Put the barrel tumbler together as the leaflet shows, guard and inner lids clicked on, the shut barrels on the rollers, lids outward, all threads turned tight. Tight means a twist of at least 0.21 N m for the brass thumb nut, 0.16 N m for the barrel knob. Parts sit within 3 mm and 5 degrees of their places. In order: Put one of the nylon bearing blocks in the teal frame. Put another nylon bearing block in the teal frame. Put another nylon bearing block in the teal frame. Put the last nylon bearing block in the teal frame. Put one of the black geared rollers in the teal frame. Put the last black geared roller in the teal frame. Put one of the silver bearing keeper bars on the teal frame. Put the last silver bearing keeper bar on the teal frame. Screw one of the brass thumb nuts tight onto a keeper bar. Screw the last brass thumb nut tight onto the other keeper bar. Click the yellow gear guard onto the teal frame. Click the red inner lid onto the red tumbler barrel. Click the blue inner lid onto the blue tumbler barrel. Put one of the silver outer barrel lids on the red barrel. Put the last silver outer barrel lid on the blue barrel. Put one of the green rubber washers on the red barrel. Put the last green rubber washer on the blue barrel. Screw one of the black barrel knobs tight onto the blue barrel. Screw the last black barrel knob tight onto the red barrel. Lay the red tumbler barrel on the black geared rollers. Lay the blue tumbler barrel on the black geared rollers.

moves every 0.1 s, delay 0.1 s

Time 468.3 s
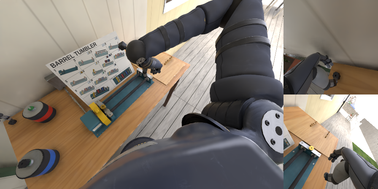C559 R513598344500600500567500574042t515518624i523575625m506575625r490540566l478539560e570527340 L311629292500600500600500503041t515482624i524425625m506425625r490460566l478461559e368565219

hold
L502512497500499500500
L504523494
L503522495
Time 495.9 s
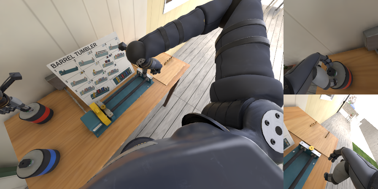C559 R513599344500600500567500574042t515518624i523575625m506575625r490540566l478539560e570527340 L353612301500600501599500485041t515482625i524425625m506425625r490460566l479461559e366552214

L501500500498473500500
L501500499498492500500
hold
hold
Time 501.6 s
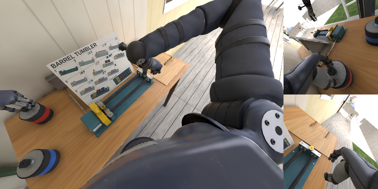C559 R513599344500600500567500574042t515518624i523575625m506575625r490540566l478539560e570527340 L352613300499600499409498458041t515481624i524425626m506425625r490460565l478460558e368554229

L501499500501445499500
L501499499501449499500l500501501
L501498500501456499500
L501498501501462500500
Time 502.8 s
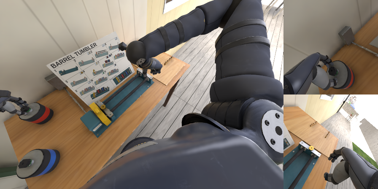C559 R513599344500600500567500574042t515518624i523575625m506575625r490540566l478539560e570527340 L352613299500600500567500426041t515481624i524425626m506425625r490460566l478461560e368550200

L500500500500447500500
L499500500500443500500
L500501500499445500500
L501500500499464500500
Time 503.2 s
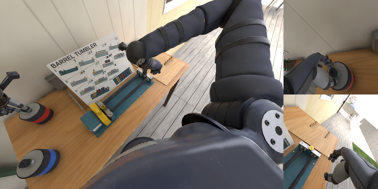C559 R513599344500600500567500574042t515518624i523575625m506575625r490540566l478539560e570527340 L352612299500600501600500496041t515481624i524425626m506425625r490460566l478461560e366550216

L501500499499486500500
L500500499499497500500
hold
Lt500497500i500504499m500502500
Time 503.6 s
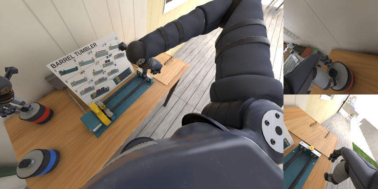C559 R513599344500600500567500574042t515518624i523575625m506575625r490540566l478539560e570527340 L352612299499600501598500518041t515481624i524425626m506425625r490460566l478461560e367551225

R500500501 L500499500t500496500i500506499m500504500
L500498500t500496500i500505500
L500497500t500496500i500504500m500504500
L500497500t500501500i500504500m500504500
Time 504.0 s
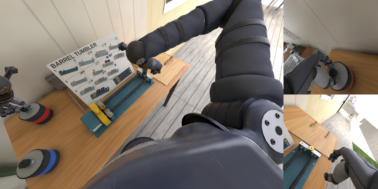C559 R513599344500600500567500574042t515518624i523575625m506575625r490540566l478539560e570527340 L352612299500600500598500518033t515478624i524431625m506428625r490460566l478461560e367551224

L500498500500501500500i500504500m500504500
L500500500i500504500m500504500
Li500504500m500504500
L500502499i500504500m500504500
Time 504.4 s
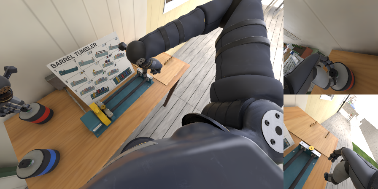C559 R513599344500600500567500574042t515518624i523575625m506575625r490540566l478539560e570527340 L352611299500600500599500517029t515479624i524436625m506433625r490460566l478461560e367551224

L500502499i500504500m501504500
L501503500500503500500i500499500m501504500
L501502500500522500500m500504500
L500501500500544499500i499499500m500504500
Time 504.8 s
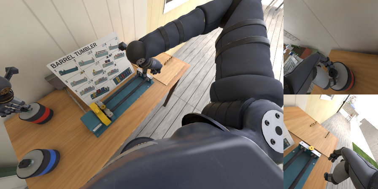C559 R513599344500600500567500574042t515518624i523575625m506575625r490540566l478539560e570527340 L352613299500600500599500511027t515479624i524437625m507438625r490460566l478461560e367551224

L501500500500555499500t500492499i499504499m500502499r500500499l501500499
L502499501500557500500t501485497i499508498m500504498r500500497l501500497
L502500502501551500500t502479495i498512497m499507497
L502500502501544500500t501483495i498513496m499507496r500500497l501500497
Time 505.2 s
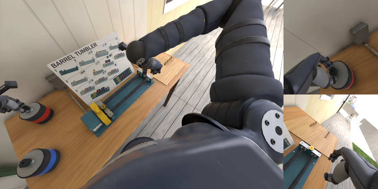C559 R513598344500600500567500574042t515518624i523575625m506575625r490540566l478539560e570527340 L352613300500600499577499436021t515474624i524436626m506440625r491460564l479461558e367551206

L503499501501540500500t502483496i498514496m500509497r500500497l501500497
L502500500500537499500m500508497
L501500500500535499500r499500497l500500498
L501500499500535499500r499500497l500500498
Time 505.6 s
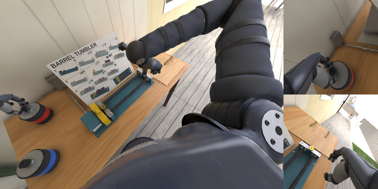C559 R513598344500600500567500574042t515518624i523575625m506575625r490540566l478539560e570527340 L352612300500600499529500404020t514474624i524437626m506441625r491460561l480461555e368551198

L502500499500536500500
L502500499500536500500t503483495r500499497l500499498
L502500498499537499500e496499520
L501500498499543499500
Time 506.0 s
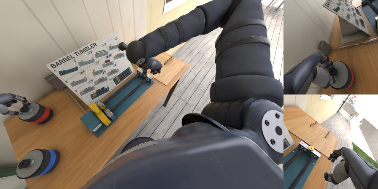C559 R513599344500600500567500574042t515518624i523575625m506575625r490540566l478539560e570527340 L352612300499600500476500403020t514474624i524437626m506441625r490460558l479460552e368552201

L501501498499551499500
L501502498499556499500i497514495m500507497r500498499l500499499
L501501498499558500500
L501502498499558500500
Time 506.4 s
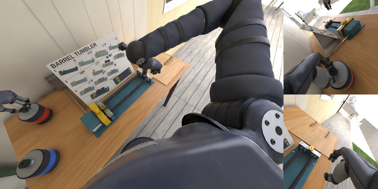C559 R513599344500600500567500574042t515518624i523575625m506575625r490540566l478539560e570527340 L352612300500600501415500447020t515474624i524436626m506441624r490458556l478459551e366554218

L500502497498558500500e514499564
Re500500500 L499501497498558501500
L498500497498558501500
L498501497499556501500
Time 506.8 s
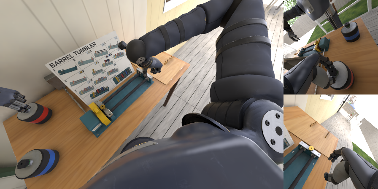C559 R513598344500600500567500574042t515518624i523575625m506575625r490540566l478539560e570527339 L352612299500600501405499532020t514475624i523437626m506442624r490457556l478459551e371554244

L498501498499554501500
L498501498499543501500
L498501499499521500500
Le501493503
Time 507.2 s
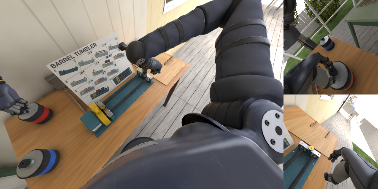C559 R513599344500600500567500574042t515518624i523575625m506575625r490540566l478539560e570527340 L353612299500600501447500585020t514475624i523437625m506442624r490457556l478459551e376552254

L497501500499501501500t504482495m500506497l500499500
hold
hold
L498501499t504483496i499512496m500505498
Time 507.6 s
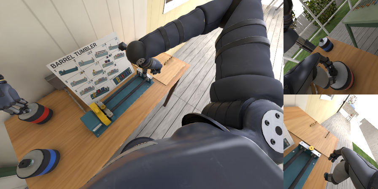C559 R513599344500600500567500574042t515518624i523575625m506575625r490540566l478539560e570527340 L353612299500600499449501586020t514475624i523437625m506442624r490457556l478458551e377550256

Lt502493499i499506499m500503499
L497501499501498501500t500501500i499500500m500499500
L497501499501494501500t500502500i499498500m500498500
L497501499500475500500t500503500i500497500m500497500
